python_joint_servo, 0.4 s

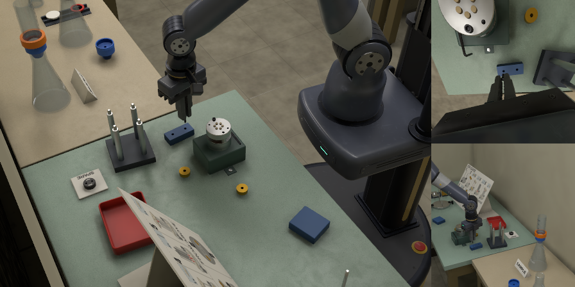R joints 14 34 96 1 50 -126, 466 -97 72, 1 1 -100, 92 38 1, 7. Torso joints 420. Base. Camera 741 886 1009, -24 -66 -72, -93 36 -2
arm.servo_j([0.239, 0.592, 1.677, 0.011, 0.869, -2.207])
arm.gripper.move(0.007)
torso.move(0.420)
base.move(0.000, 0.000, 0.000)

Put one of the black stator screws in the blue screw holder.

arm.servo_j([0.234, 0.622, 1.681, 0.011, 0.834, -2.203])
arm.gripper.move(0.001)
